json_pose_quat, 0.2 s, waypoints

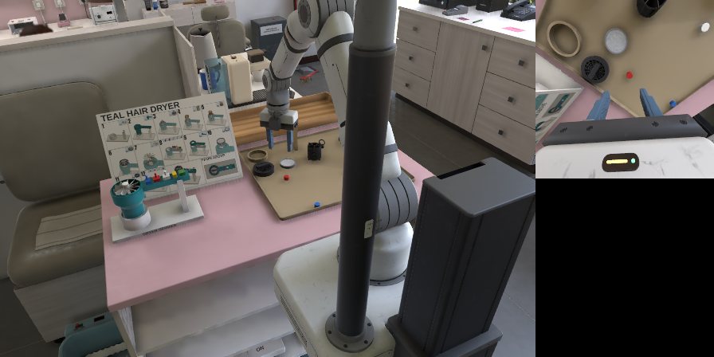R 586 -6 133, -1 0 -100, -71 -71 1, 54. Base. Camera -456 427 771, 78 -28 -56, -38 -92 -6
{"arm": {"position": [0.586, -0.006, 0.133], "rotation": [0.001, 0.924, -0.382, -0.006], "gripper": 0.054}, "base": [0.000, 0.000, 0.000]}

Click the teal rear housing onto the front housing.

{"arm": {"position": [0.590, -0.060, 0.123], "rotation": [0.002, 0.947, -0.321, -0.007]}}
